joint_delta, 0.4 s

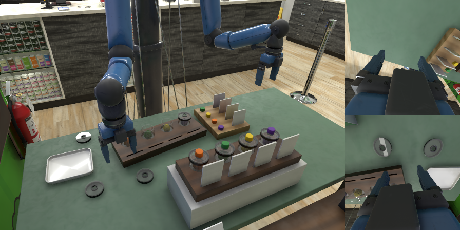R joints 29 13 87 0 -101 -25, 460 -426 945, 0 1 -100, -6 -100 -1, 78. L joints 12 7 108 0 -114 -12, 455 296 1012, 0 0 -100, 0 -100 0, 94. Torso joints 830. Base. Camera 1001 -597 1466, -68 47 -56, 56 83 1

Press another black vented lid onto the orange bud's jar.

R576612308496583423500 B500500500
